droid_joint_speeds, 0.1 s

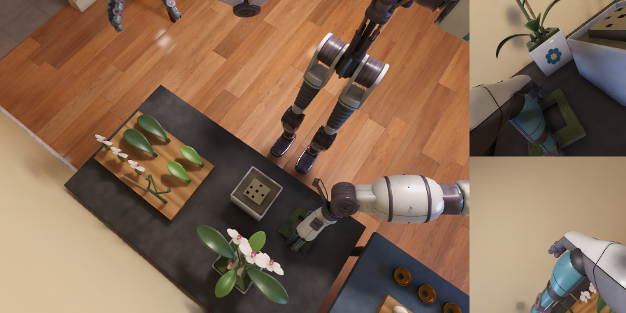R joints 0 31 49 135 74 -65 63, 470 -447 590, 61 76 -23, 79 -61 10, 119, tips 21 -14 152, 30 130 154, 6 130 155. L joints 45 53 -77 107 14 -53 71, 565 212 27, 0 0 -100, -100 7 0, 119, tips 21 14 152, 30 -128 154, 6 -127 155. Torso joints 567. Base. Camera 786 57 1147, -26 -19 -95, -59 81 0

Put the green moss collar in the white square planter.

[0.00, 0.00, 0.00, 0.00, 0.00, 0.00, 0.00, 0.00, 0.000, 0.000, 0.000, 0.000, 0.000, 0.000, 0.000, 0.000, 0.000, 0.02, 0.03, 0.01, 0.06, 0.03, -0.04, -0.01, 0.11, 0.000, 0.000, 0.000, 0.000, 0.000, 0.000, 0.000, -0.009, 0.002, 0.000, 0.000, 0.000, 0.00]
